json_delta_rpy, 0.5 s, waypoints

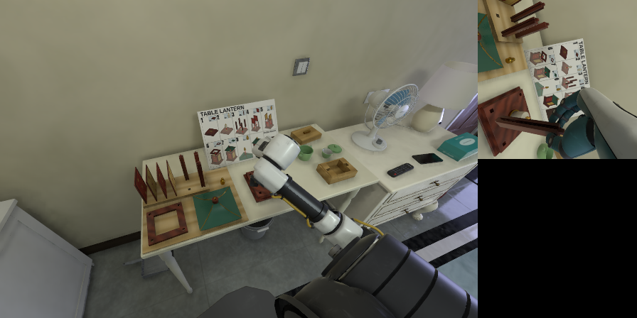R 413 -428 266, 6 -55 -83, 99 11 0, 14, tips 15 30 124, 23 60 125, 6 58 126, -10 40 63, -20 36 58. Base. Head -34 43. Camera 59 -52 753, 60 -41 -69, -57 -82 0

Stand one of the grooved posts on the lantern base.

{"arm": {"position": {"x": -1.5, "y": -108.2, "z": -25.0}, "rotation": {"roll": -0.1, "pitch": -0.2, "yaw": -19.3}, "grip": 0.00, "thumb": {"thumb_x": 0.1, "thumb_y": 11.8, "thumb_z": -3.1}, "index": {"index_x": -0.2, "index_y": -4.1, "index_z": -1.4}, "middle": {"middle_x": 0.1, "middle_y": -7.0, "middle_z": -2.8}, "ring": {"ring_x": -0.2, "ring_y": 0.2, "ring_z": -0.3}, "little": {"little_x": 0.4, "little_y": 0.5, "little_z": 0.3}}, "head": {"pan": 0.6, "tilt": 0.0}}
